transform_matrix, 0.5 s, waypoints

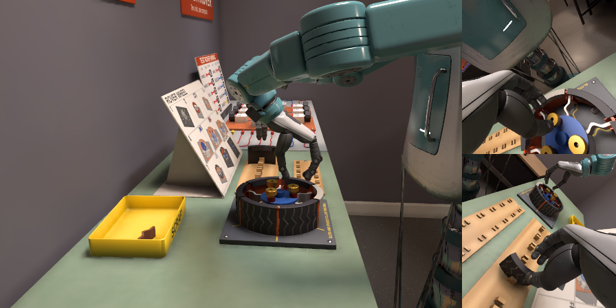R 494 -358 93, 0 0 -100, 1 100 0, 24, tips 15 27 125, 24 66 125, 7 66 125. L 395 50 104, 1 0 -100, 98 22 1, 30, tips 15 -24 124, 24 -69 126, 6 -69 125. Base. Camera 421 888 387, 13 -95 -27, -99 -13 -2
right matrix: -1.000 0.008 -0.001 0.494 0.008 1.000 0.005 -0.358 0.001 0.005 -1.000 0.093; gripper: 0.024; thumb: 0.015 0.027 0.125; index: 0.024 0.066 0.125; middle: 0.007 0.066 0.125
left matrix: -0.218 0.976 0.012 0.395 0.976 0.218 0.001 0.050 -0.002 0.011 -1.000 0.104; gripper: 0.030; thumb: 0.015 -0.024 0.124; index: 0.024 -0.069 0.126; middle: 0.006 -0.069 0.125
base: 0.000 0.000 0.000

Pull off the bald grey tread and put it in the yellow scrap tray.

right matrix: -1.000 0.008 -0.001 0.494 0.008 1.000 0.004 -0.358 0.001 0.004 -1.000 0.093; thumb: 0.015 0.028 0.125; index: 0.023 0.067 0.125
left matrix: -0.907 0.420 0.007 0.378 0.420 0.908 -0.001 0.051 -0.007 0.002 -1.000 0.107; middle: 0.006 -0.070 0.125
